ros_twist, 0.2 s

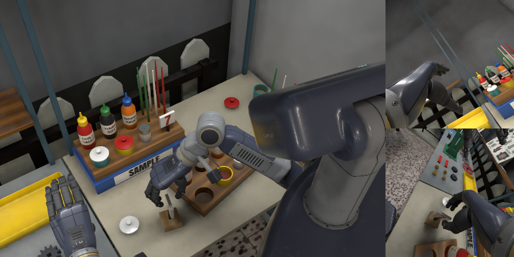R 406 -112 126, 0 0 -100, 56 83 0, 34, tips 15 22 124, 24 71 125, 6 71 125, -10 40 66, -22 39 59. L 507 80 254, 75 -44 -50, -43 25 -87, 96, tips 15 12 123, 21 -106 124, 4 -106 125, -13 -107 122, -28 -104 102. Base. Camera 2 336 1070, 39 -54 -75, -81 -59 0

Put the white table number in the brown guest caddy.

right_twist: {linear: {x: 0.004, y: 0.001, z: -0.037}, angular: {x: 0.00, y: 0.00, z: 0.00}}
right_gripper: {position: 0.026}
right_thumb: {thumb_x: 0.001, thumb_y: 0.017, thumb_z: 0.000}
right_index: {index_x: 0.000, index_y: -0.024, index_z: 0.000}
right_middle: {middle_x: -0.004, middle_y: -0.016, middle_z: 0.000}
right_ring: {ring_x: 0.000, ring_y: 0.000, ring_z: 0.000}
right_little: {little_x: 0.000, little_y: 0.000, little_z: 0.000}
left_twist: {linear: {x: 0.000, y: 0.000, z: 0.000}, angular: {x: 0.00, y: 0.00, z: 0.00}}
left_gripper: {position: 0.096}
left_thumb: {thumb_x: 0.000, thumb_y: 0.000, thumb_z: 0.000}
left_index: {index_x: 0.000, index_y: 0.000, index_z: 0.000}
left_middle: {middle_x: 0.000, middle_y: 0.000, middle_z: 0.000}
left_ring: {ring_x: 0.000, ring_y: 0.000, ring_z: 0.000}
left_little: {little_x: 0.000, little_y: 0.000, little_z: 0.000}
cmd_vel: {linear: {x: 0.000, y: 0.000}, angular: {z: 0.00}}
